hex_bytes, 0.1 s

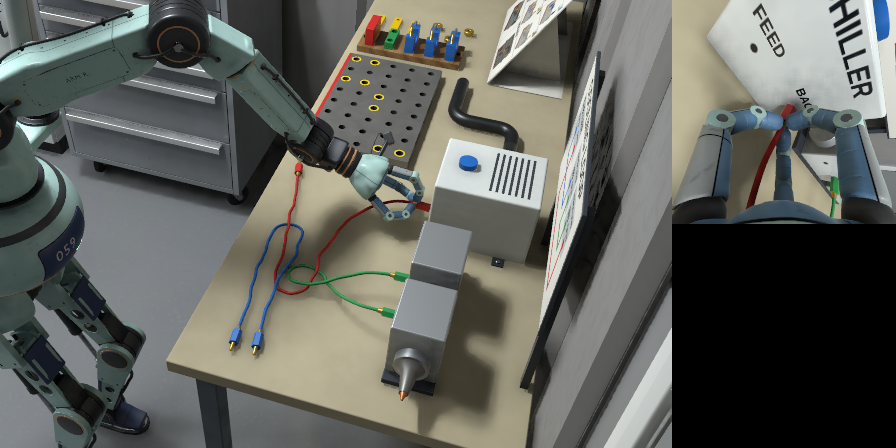R 208 994 1108, 88 42 -25, -4 -45 -89, 7, tips 0 -10 131, 10 6 131, -12 6 131. Base. Camera 1053, 3 69 72, 100 -4 0

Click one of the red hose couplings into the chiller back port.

800800800800800800FFF80080B7EF7F37F37EE8227F17EA800800800
